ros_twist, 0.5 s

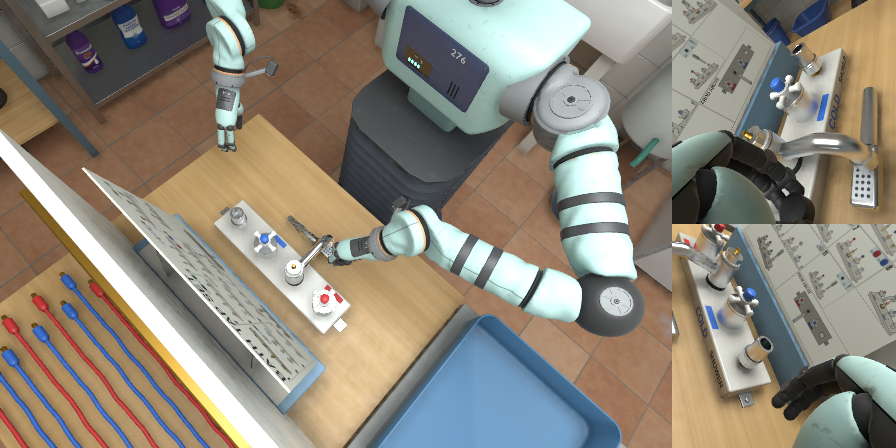R 420 -233 156, 0 0 -100, 85 53 0, 45, tips 12 10 105, 20 68 106, 5 68 105. L 421 126 108, 0 0 -100, -79 62 1, 16, tips 13 -24 104, 21 -52 105, 5 -53 105. Base. Camera 653 234 881, -32 -21 -92, -71 70 9

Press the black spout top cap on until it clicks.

right_twist: {linear: {x: -0.023, y: -0.066, z: -0.005}, angular: {x: 0.00, y: -0.02, z: 0.11}}
right_gripper: {position: 0.046}
right_thumb: {thumb_x: 0.000, thumb_y: 0.000, thumb_z: 0.000}
right_index: {index_x: 0.000, index_y: 0.000, index_z: 0.000}
right_middle: {middle_x: 0.000, middle_y: 0.000, middle_z: 0.000}
left_twist: {linear: {x: 0.173, y: -0.086, z: 0.106}, angular: {x: 0.00, y: 0.00, z: 0.00}}
left_gripper: {position: 0.001}
left_thumb: {thumb_x: 0.000, thumb_y: 0.000, thumb_z: 0.000}
left_index: {index_x: 0.000, index_y: 0.000, index_z: 0.000}
left_middle: {middle_x: 0.000, middle_y: 0.000, middle_z: 0.000}
cmd_vel: {linear: {x: 0.000, y: 0.000}, angular: {z: 0.000}}
